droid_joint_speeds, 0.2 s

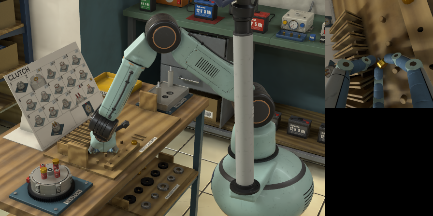R joints -34 40 110 -70 50 -33, 473 127 34, 40 -55 -74, -42 60 -68, 20, tips 0 -15 146, 18 10 147, -16 8 147. Torso joints 293. Base. Camera -476 1502 1049, 41 -79 -46, -88 -47 3

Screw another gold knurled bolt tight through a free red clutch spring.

[0.00, 0.00, 0.00, 0.00, 0.00, 0.00, 1.00, 0.000, 0.026, -0.013, -0.033, -0.021, -0.018, 0.031, -0.016, -0.015, 0.000, 0.000, 0.000, 0.00]
